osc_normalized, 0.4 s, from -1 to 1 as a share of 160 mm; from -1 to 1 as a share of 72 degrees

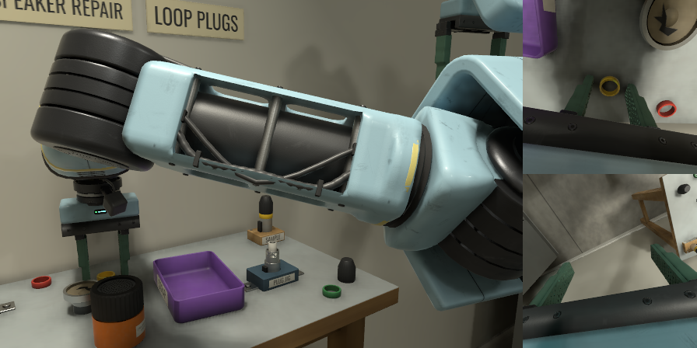R 428 -59 329, 0 0 -100, 0 100 0, 110. L 523 565 15, 1 -1 -100, -3 100 -1, 46. Base. Camera -152 555 298, 92 -35 -19, -36 -93 0

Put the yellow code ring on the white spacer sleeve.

[0.000, 0.000, 0.000, 0.000, 0.000, 0.000, -1.00, -0.001, -0.002, -0.009, 0.000, 0.000, 0.000, 0.89, 0.000, 0.000, 0.000]
